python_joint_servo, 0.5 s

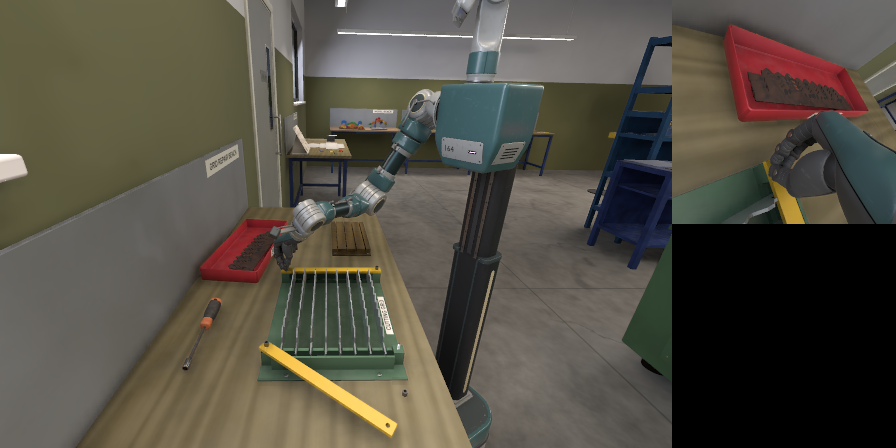R joints 23 16 -27 85 -14 -103 93, 538 -228 59, -1 -1 -100, 24 -97 1, 0, tips 20 41 124, 24 53 124, 6 57 125, -10 43 56, -22 42 51. Torso joints 878. Base. Camera 841 584 553, -47 -79 -38, -86 51 2
arm.servo_j([0.396, 0.284, -0.475, 1.478, -0.237, -1.802, 1.627])
arm.gripper.move(0.000)
arm.move_thumb(0.020, 0.041, 0.124)
arm.move_index(0.024, 0.053, 0.124)
arm.move_middle(0.006, 0.057, 0.125)
arm.move_ring(-0.010, 0.043, 0.056)
arm.move_little(-0.022, 0.042, 0.051)
torso.move(0.878)
base.move(0.000, 0.000, 0.000)

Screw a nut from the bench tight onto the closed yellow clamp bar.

arm.servo_j([0.393, 0.286, -0.473, 1.480, -0.243, -1.803, 1.635])
arm.gripper.move(0.003)
arm.move_thumb(0.019, 0.038, 0.124)
arm.move_index(0.024, 0.055, 0.125)
arm.move_middle(0.006, 0.059, 0.125)
arm.move_little(-0.021, 0.042, 0.051)
